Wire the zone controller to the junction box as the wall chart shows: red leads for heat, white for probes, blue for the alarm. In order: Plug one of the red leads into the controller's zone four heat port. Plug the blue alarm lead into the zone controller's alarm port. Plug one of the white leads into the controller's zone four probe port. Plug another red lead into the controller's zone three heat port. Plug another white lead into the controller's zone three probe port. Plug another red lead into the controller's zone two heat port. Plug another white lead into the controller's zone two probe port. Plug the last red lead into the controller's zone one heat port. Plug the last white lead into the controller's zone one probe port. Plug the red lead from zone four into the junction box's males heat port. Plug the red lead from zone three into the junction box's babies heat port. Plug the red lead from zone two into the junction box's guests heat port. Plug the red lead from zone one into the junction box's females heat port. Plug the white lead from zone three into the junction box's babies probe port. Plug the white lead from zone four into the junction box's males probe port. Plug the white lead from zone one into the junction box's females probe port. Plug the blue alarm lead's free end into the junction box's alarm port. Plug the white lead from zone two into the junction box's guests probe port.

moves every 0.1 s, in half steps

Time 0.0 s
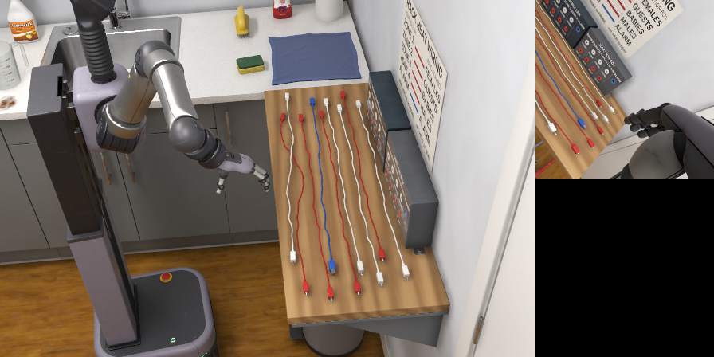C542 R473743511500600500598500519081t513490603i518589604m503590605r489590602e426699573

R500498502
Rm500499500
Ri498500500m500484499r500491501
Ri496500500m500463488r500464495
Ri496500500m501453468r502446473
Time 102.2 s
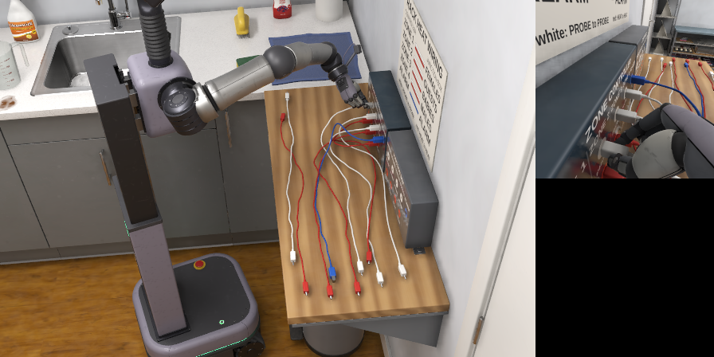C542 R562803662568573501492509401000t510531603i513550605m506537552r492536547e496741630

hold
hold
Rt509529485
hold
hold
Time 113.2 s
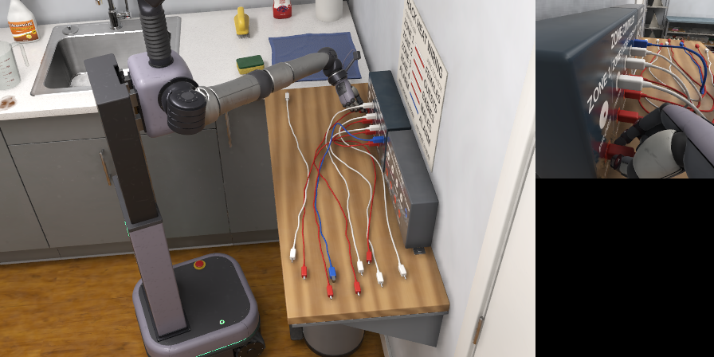C542 R563817676569572498485512402000t507532602i513551605m506538553r492537546e480775653

R508504500494494499500t502506498i501492498e553450461
R504500501490488500500t500499500i500501500
R502500498486484501500t500497500i499501499
R496498499484482502500t501496500i500502499
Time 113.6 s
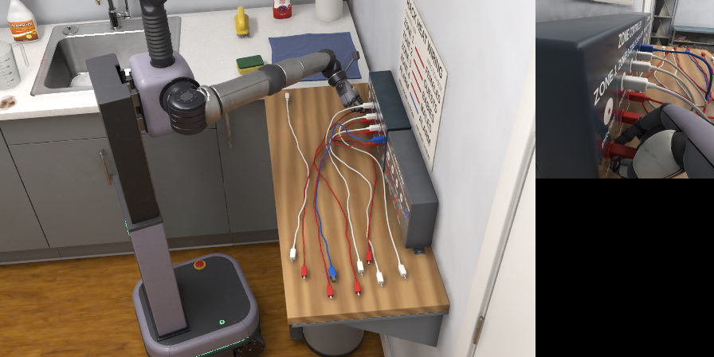C542 R563818676569572498491506401004t506530603i513554605m506538553r492537546e488766647

R491494498485484499500t501495500i500503499
R486488501490488500500t504494501i500504500m500500502r500499504
R472472502494488499500i500502500m500498506r500497505
R455458508498482500500t504496501m500498506r500499505
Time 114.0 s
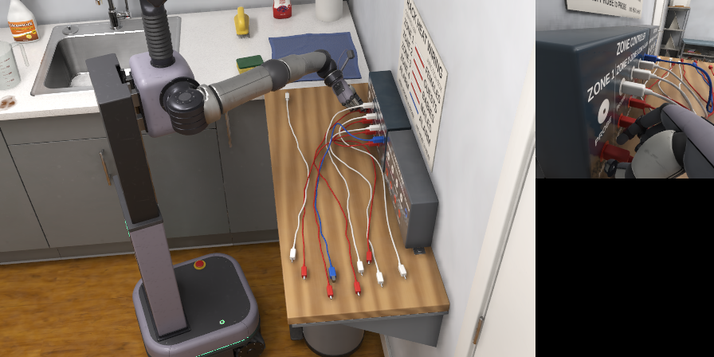C542 R561816676570572499499500400010t510525603i513557605m506538555r492535550e491760644

R432458515500468500500t503498501i500499500m500499506r500499505
R417468521500454500500m500500504r500499504e513398456
R411484524500446500500m500500502r500499503e504412462
R415494523500442500500m499500502e499426467
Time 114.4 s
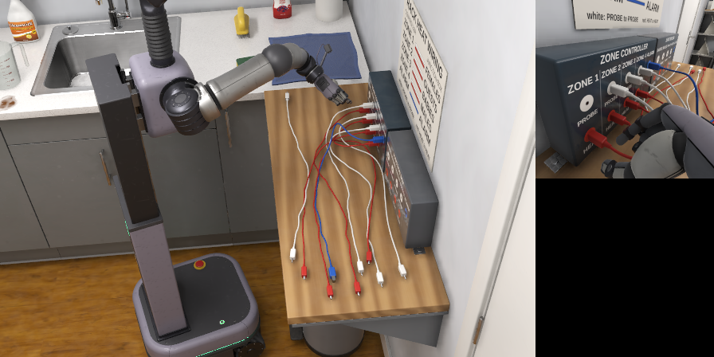C542 R547810681568571519527500404011t512522604i513556605m506536561r492534555e494743636

R421500524500442500500
R427504523500440502500
R430504524500440502500
R432504524500440502500
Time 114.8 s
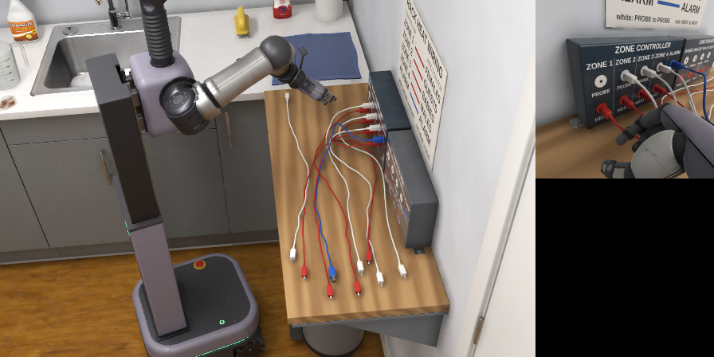C542 R534811686556571542559500419011t512522604i513556605m505536562r492534555e493734631

R434504525500442500500
R436506525500442500500
R434508525500440500500
R432508527500440500500
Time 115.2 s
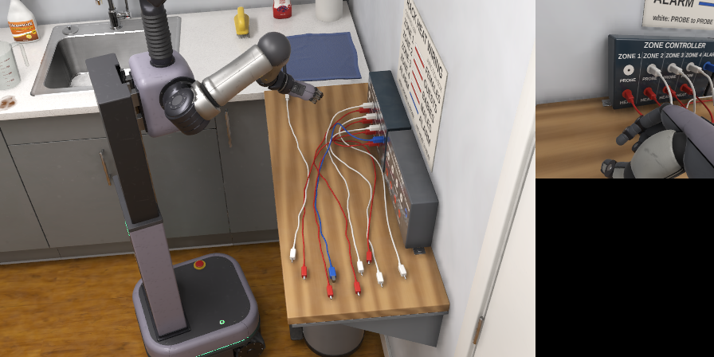C542 R523812691539571559584500445011t512522604i513556605m505536562r492534555e493729628

R430508528502440500500
R427510533502440500500
R420516536502440500500
R419522541500446500500
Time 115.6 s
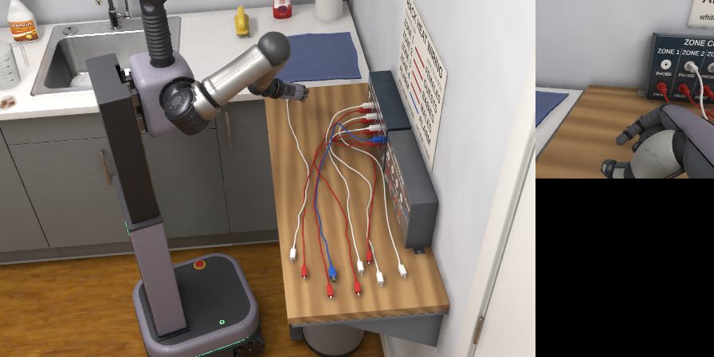C542 R511814696519571568597500474011t512522604i513556605m505536562r492534555e493728626

R430534542500462500500
R447538539500478500500
R469530525
hold
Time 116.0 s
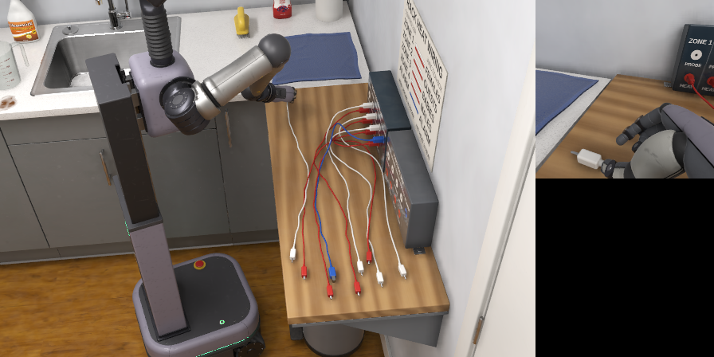C542 R500820703506571570600500491011t512522604i513556605m505536562r492534555e493732631

hold
R498500500
hold
hold
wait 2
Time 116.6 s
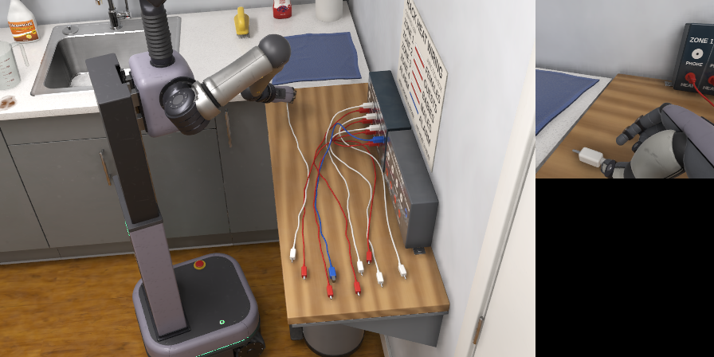C542 R500820703506571571600500492011t512522604i513556605m505536562r492534555e493733631

R500500500
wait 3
R501506514500496500500
R502516526500492500500
R502526538500492500500
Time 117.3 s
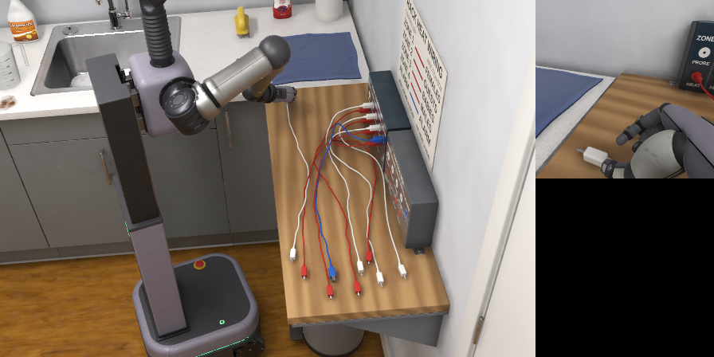C542 R501822705504571571600500494011t512522604i513556605m505536562r492534555e493734632

R504530538500492500500t500503500i499497500
R503532530t500504500i500496500
R502528518t500504500
R500518508t500504500i500496500
